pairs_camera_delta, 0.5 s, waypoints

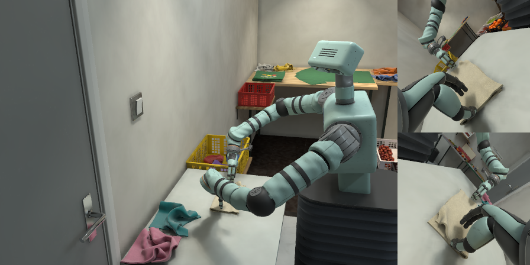R 159 211 1782, 0 97 25, -29 24 -93, 35, tips 13 16 104, 17 63 105, 3 63 105. L 99 290 1580, 7 88 47, -26 47 -85, 35, tips 13 -16 104, 18 -63 105, 3 -63 105. Base. Camera 997, -3 -93 -36

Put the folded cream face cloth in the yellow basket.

R: position x=+1 y=+28 z=+8 rotation rx=-1.2 ry=-0.5 rz=+0.2 grip=+1 thumb thumb_x=+0 thumb_y=+1 thumb_z=+1 index index_x=+0 index_y=+0 index_z=+0 middle middle_x=+0 middle_y=+0 middle_z=+0 | L: position x=+6 y=+24 z=+14 rotation rx=+1.2 ry=+0.5 rz=-0.2 grip=+1 thumb thumb_x=+0 thumb_y=+0 thumb_z=+0 index index_x=+0 index_y=+0 index_z=+0 middle middle_x=+0 middle_y=+0 middle_z=+0 | base forward=+0 left=+0 turn_left=+0.0
